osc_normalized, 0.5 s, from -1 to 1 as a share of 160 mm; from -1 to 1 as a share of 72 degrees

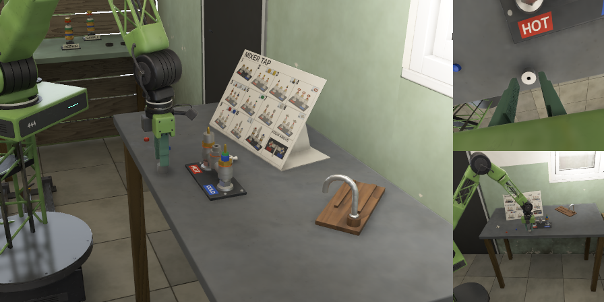R 754 -208 28, 0 0 -100, 71 -70 0, 37. Base. Camera 1435 -1300 616, -38 83 -40, 91 42 0

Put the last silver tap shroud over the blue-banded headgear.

[0.002, -0.003, -0.098, 0.000, 0.000, 0.000, 0.29, 0.000, 0.000, 0.000]
